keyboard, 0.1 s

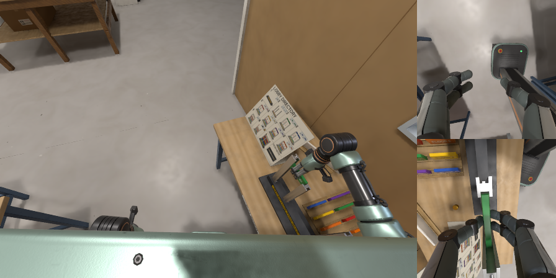R 389 670 268, -5 100 -1, -96 -5 -29, 6, tips 0 -11 145, 12 12 146, -12 12 146. L -251 701 35, -3 100 0, 100 3 -6, 49, tips 0 34 146, 12 -32 146, -12 -32 146. Base. Camera 942, 0 83 55, 100 0 0

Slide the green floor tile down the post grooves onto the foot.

R> f14 i1 l3 x6 thumb 0 -2 1 index 0 1 1 middle 0 2 1
